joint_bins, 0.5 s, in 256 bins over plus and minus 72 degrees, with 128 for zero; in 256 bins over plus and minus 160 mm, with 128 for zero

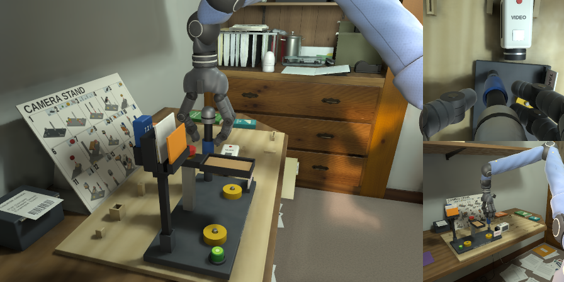R joints 4 132 -7 115 -69 38 -14, 506 -632 163, -3 2 -100, -66 75 3, 40, tips 0 -32 176, 15 31 178, -15 30 178. Torso joints 413. Base. Camera 913 -4 461, -51 -77 -39, -83 56 0

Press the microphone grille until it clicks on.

126 123 126 131 131 121 131 70 128 128 128 128 128 128 128 129 128 128 128 128 128
